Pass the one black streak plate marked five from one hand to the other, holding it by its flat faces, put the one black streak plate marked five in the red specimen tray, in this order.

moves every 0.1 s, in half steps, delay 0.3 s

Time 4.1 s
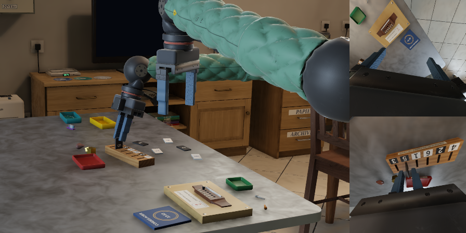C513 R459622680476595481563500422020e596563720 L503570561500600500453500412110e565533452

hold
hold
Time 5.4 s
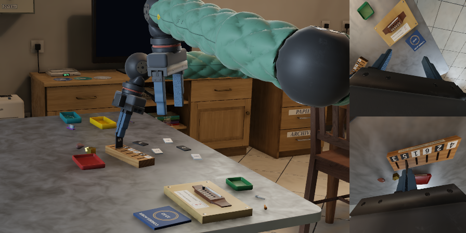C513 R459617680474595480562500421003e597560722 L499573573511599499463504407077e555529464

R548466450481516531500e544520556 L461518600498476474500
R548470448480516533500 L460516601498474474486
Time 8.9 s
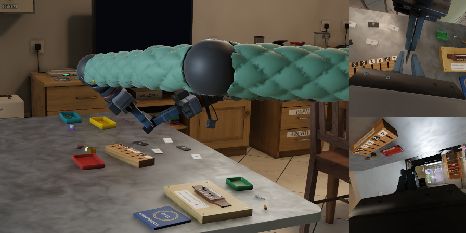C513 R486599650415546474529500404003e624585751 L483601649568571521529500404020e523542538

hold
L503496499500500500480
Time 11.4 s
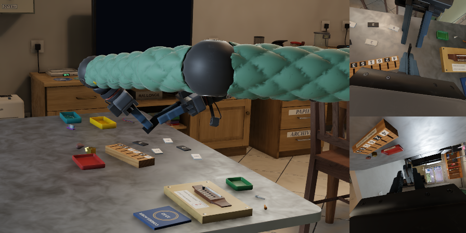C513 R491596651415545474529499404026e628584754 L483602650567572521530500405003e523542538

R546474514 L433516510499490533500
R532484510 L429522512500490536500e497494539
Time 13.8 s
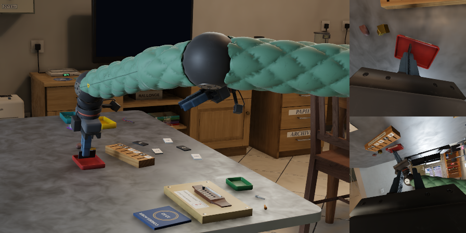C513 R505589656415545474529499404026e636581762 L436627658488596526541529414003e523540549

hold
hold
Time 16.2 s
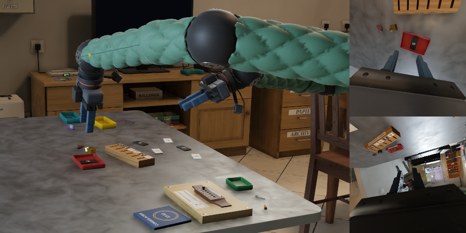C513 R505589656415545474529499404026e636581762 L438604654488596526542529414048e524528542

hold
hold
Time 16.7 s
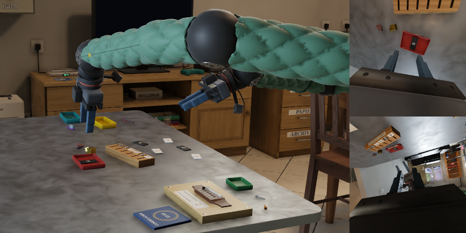C513 R505588656415545474529499404026e636581762 L438604654488596526542529414048e524528542

done
